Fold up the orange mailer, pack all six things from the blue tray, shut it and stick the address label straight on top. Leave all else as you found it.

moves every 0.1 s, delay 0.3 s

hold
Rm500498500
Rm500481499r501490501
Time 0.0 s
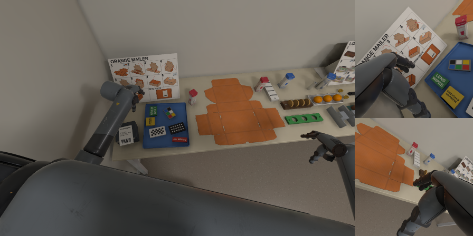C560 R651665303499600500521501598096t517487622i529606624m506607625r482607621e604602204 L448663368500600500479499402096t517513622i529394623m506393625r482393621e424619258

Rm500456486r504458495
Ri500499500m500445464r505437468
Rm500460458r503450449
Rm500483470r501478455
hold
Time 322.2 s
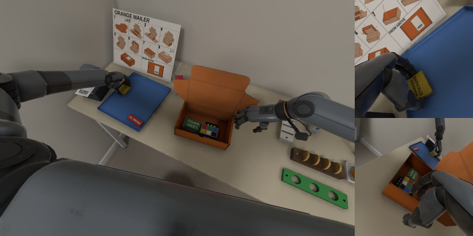C560 R572637316500600500407500536052t516513624i527581625m506582625r484581621e630554236 L423665394500600500454500411055t517491623i527419625m506419624r487460564e397565302

hold
Lt500493500r500499498
hold
hold
hold
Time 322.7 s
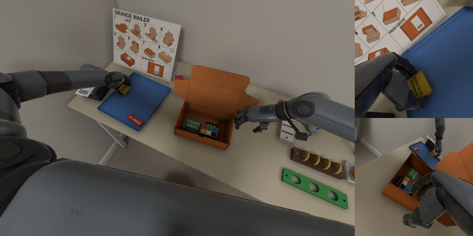C560 R572637316500600500407500536052t516513624i527581625m506581625r484581621e630554236 L423665394500600500454500411055t517490623i527419625m506419624r487459560e397565302

Lt500492500
L500504499i500504500m500504500r500499499
L500503499
Lr500499499
Lr500500499
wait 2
L500502499
L500501499
L500500499
L500499499
L500497499
L500495500
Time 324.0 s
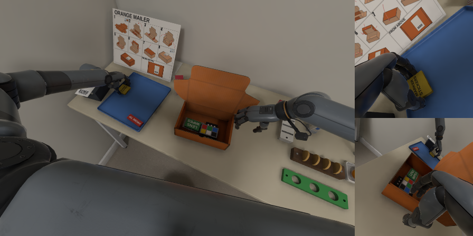C560 R572637316500600500407500536052t516513624i527581625m506582625r484581621e630554236 L423665393500600500454500411054t516490623i527419625m506419625r487458558e397565301

L500494500
L500494500
L500493500
L501491500
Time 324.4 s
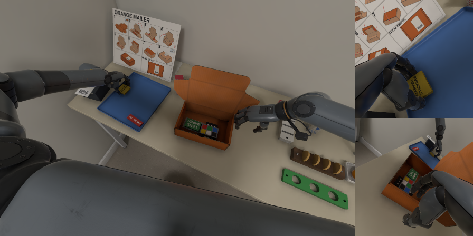C560 R572637316500600500407500536052t516513624i527581625m506582625r484581621e630554236 L423664393500600500454500411054t516490623i527419625m506419625r487458558e397564301

L500489500
L499490500
L500494499
hold
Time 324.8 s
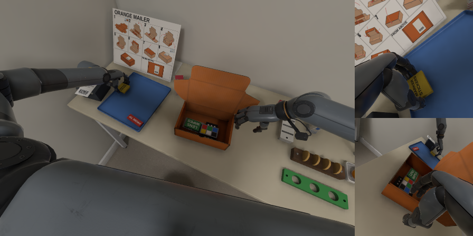C560 R572637316500600500407500536052t516513624i527581625m506582625r484581621e630554235 L423661393500600500454500411054t516490623i527419625m506419625r487458558e395561300

L500500500
hold
L500498500
L500489500
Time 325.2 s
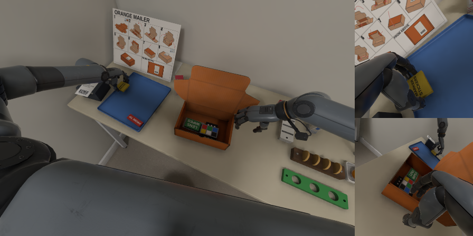C560 R572637316500600500407500536052t516513624i527581625m506582625r484581621e630554236 L423658393500600500454500411054t516490623i527419625m506419625r487458558e395560300

L500478499e495483498
L503467497500501500500e492477494
L507463493500503500500
L519473482500508500500
L532487471500512500500
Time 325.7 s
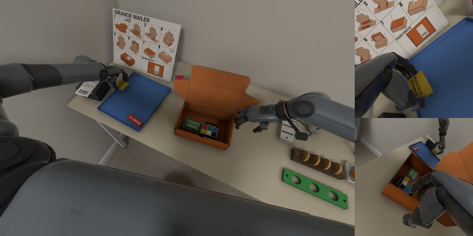C560 R572637316500600500407500536052t516513624i527581625m506582625r484581621e630553235 L423652393500600500454500411054t516490623i527419625m506419625r487458558e393554298

L539495465500515500500t502492500m500504499
L540497464501515500500
L540497464501515500500
L540497463500516500500
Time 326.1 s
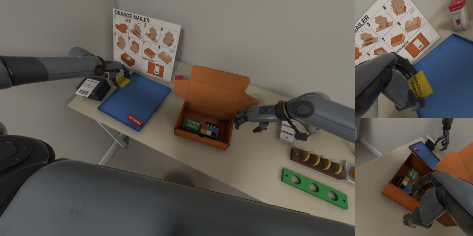C560 R572637316500600500407500536052t516513624i527581625m506582625r484581621e630554236 L433643384500600500443500418054t516490623i527419625m506419625r487458558e389549293

L540497463500516500500
L540497463500515500500
L540497463500515500500
L540497463500516500500t499492499e502499503
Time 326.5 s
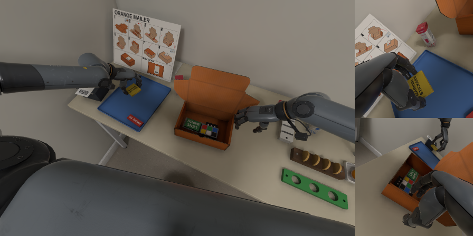C560 R572637316500600500407500536052t516513624i527581625m506582625r484581621e630554236 L450641369499600502425501434054t518490624i527419625m506420625r487458558e387547290

L540497464500516500500
L541496464500515499500
L541497466500515499500
L541498467500515500500
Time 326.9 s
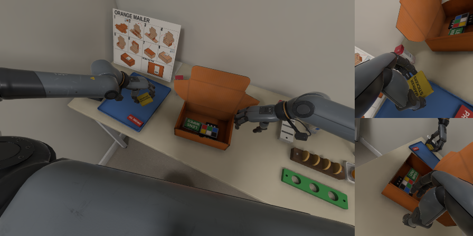C560 R572637316500600500407500536052t516513624i527581625m506582625r484581621e630554236 L467640353499600503412501452054t517490623i527419625m506419625r487458558e388547291

L543498471500516500500
L546498476501516500500
L549499481501515499500
L550500484500515499500e529517529
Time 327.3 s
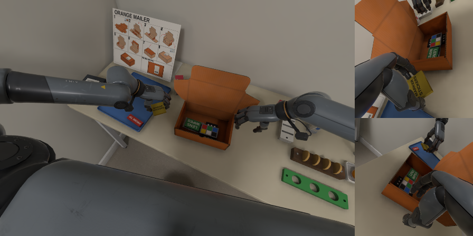C560 R572637316500600500407500536052t516513624i527581625m506582625r484581621e630554236 L485638339500600503404501473054t516490623i527419625m506419625r487458558e391552296

L551500488500515500500e536514532
L552500491501515500500e540513531
L553501491501515499500e544511529
L552501491500515499500e547509526
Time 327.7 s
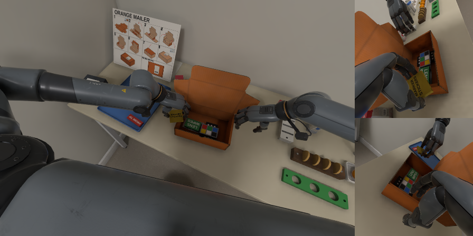C560 R572637316500600500407500536052t516513624i527581625m506582625r484581621e630554236 L506638331502600504400502496054t516490623i527419625m506419625r487458558e403559308

L553500491500516499500t501493500
L550503492501515500500
L535518495500510500500
L518534497499505500500
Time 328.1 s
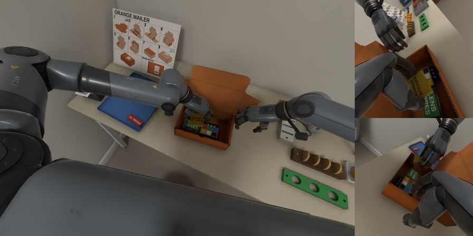C560 R572637316500600500407500536052t516513624i527581625m506582625r484581621e630554236 L529639327503600504402502519054t516490623i527419625m506419625r487458558e423564320

L506542499498502500500
L500541500498500500500
L499532501
L499522500
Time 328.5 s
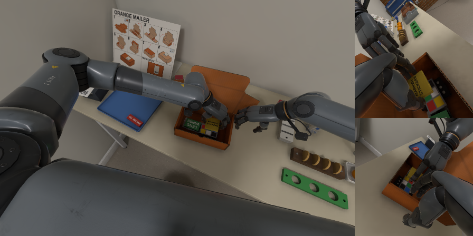C560 R572637316500600500407500536052t516513624i527581625m506582625r484581621e630554236 L541649325502600502405502532054t517490623i527419625m506419625r487458558e436571322

L500511500
hold
hold
Lt500494500i500503500m500503499
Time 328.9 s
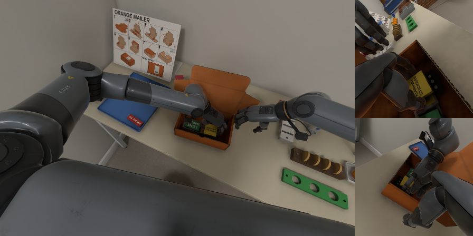C560 R572637316500600500407500536052t516513624i527581625m506581625r484581621e630554235 L542661325502600501405502532054t517490623i527419625m506419625r487458558e439577320

Lt500498500i500501500m500501500
Lt500501500i500499500m500499500
Lt500501500i500499500m500499500
Lt500502500i500498500m500498500
Lt500503500i500497500m500497500
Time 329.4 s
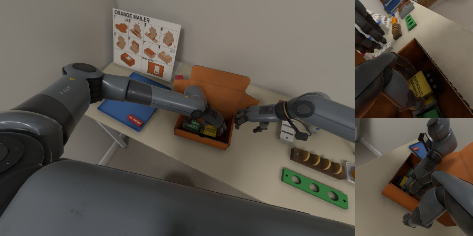C560 R572637316500600500407500536052t516513624i527581625m506582625r484581621e630554236 L542661325502600501405502532055t517491623i527419625m506419625r487458558e439577320

Lt500506500i501494500m500494500r500500501
Lt500506500m500494500r500501505
Lt500505500r500501505
Lr500501505
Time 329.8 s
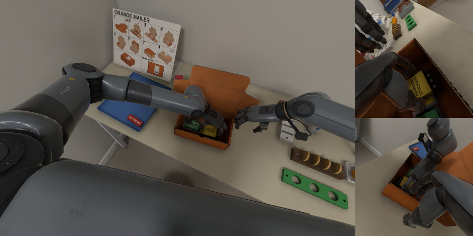C560 R572637316500600500407500536052t516513624i527581625m506582625r484581621e630554236 L542661325502600501405502532060t517493623i527416625m506416625r487458558e439577320

Lt500499500r500501504
Lt500497500
hold
Lr500500501
